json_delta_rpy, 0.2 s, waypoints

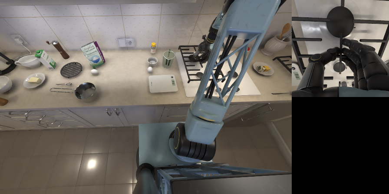R 703 -281 79, 10 -4 -99, -4 -100 3, 1, tips 0 -12 175, 30 12 177, 0 13 177, -30 12 178. Base. Camera 7 200 713, 49 -2 -87, -5 -100 0

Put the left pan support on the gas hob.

{"arm": {"position": {"x": -2.9, "y": 2.8, "z": -9.1}, "rotation": {"roll": 0.0, "pitch": 0.4, "yaw": 0.0}, "grip": 0.00, "thumb": {"thumb_x": 0.0, "thumb_y": 24.2, "thumb_z": -13.1}, "index": {"index_x": 0.0, "index_y": -13.2, "index_z": -5.2}, "middle": {"middle_x": 0.0, "middle_y": -14.2, "middle_z": -6.2}, "ring": {"ring_x": 0.0, "ring_y": -18.6, "ring_z": -9.7}}}
